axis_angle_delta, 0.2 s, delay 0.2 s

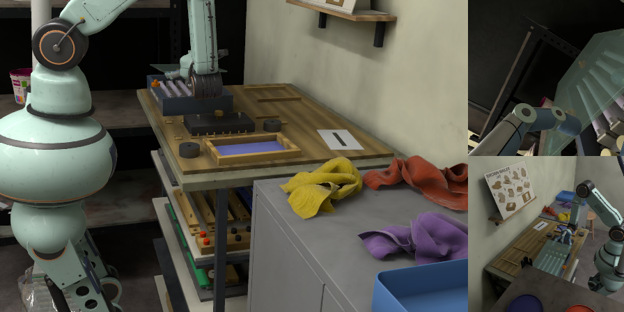R 351 188 186, 4 99 10, 0 10 -100, 111, tips 0 31 114, 60 53 142, -61 52 143. Base. Camera -3 -1356 495, 29 88 -37, 95 -30 3

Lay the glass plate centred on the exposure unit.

position: -0.1 0.0 0.2; rotation: 0.99 -0.10 0.04 1.8; gripper: 9.6; thumb: 0.0 1.0 -2.8; index: -0.1 -1.9 0.4; middle: 0.1 -1.9 0.4
base: 0.0 0.0 0.0
